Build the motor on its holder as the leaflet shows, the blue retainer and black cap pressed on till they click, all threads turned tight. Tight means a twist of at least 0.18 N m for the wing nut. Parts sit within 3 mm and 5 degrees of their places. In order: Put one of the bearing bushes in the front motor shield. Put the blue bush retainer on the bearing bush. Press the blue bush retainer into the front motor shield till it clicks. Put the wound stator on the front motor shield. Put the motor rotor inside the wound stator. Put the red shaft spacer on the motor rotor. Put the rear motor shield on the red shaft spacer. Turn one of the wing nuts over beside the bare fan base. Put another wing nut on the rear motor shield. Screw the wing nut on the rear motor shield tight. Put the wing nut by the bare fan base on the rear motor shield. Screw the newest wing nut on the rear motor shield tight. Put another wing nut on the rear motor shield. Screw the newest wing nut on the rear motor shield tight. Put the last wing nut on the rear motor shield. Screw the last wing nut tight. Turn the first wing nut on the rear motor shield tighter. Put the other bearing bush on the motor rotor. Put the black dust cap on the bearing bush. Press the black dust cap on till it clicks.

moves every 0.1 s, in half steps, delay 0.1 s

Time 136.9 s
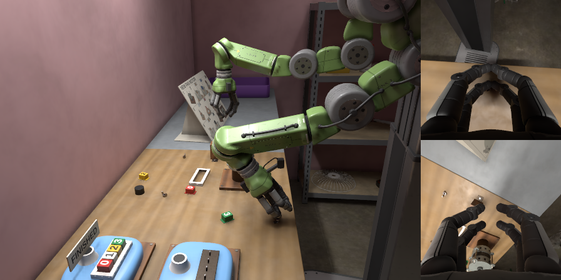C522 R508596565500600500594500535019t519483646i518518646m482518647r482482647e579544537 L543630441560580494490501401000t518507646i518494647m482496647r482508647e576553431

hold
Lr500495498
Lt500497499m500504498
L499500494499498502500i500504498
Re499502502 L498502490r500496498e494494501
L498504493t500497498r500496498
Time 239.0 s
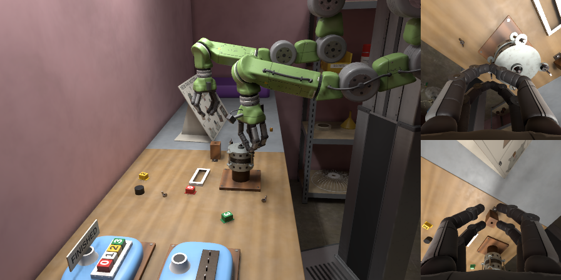C522 R488595571500600500592500539020t518482646i518518647m482518646r482482646e565537562 L528602490510599504456500590000t519503644i518492645m482495644r482504645e597546468

L500496490500624500500
L499496492502622501500
L498496490502618501500t499468475i501547459m500545460r500454457e506496502
L498496493500580503500t500486493i500522489m500521489r500478488e504504501
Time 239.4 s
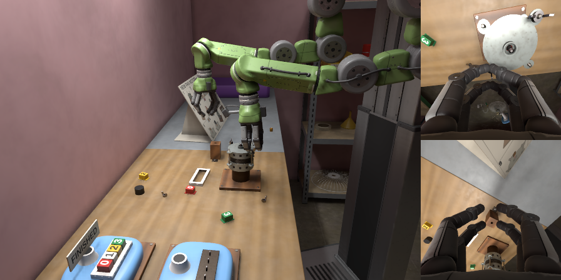C522 R488595571500600500592500539020t518482646i518518647m482518646r482482646e565537562 L528602489510599496541500591000t519503644i518492645m482495644r482504645e596540470

Lt500501500i500500501m500501500r500500501
L501496498500506500500i500499500m500499500r500501500
Lt500501499i500498499m500499499r500501499
Lt500501499i500498499m500499499r500501499
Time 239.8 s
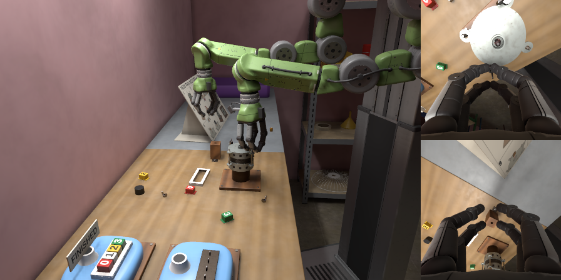C522 R488595571500600500592500539020t518482646i518518647m482518646r482482646e565538562 L528601488507599492570500571000t519506646i518490647m482493646r482506647e597541470

Lt500504499i500496499m500496499r500505499
Lt499513500i500489500m500489500r500513500
Lt499513502i500490501m500489502r500513501
Li500494501m500491502r500510501
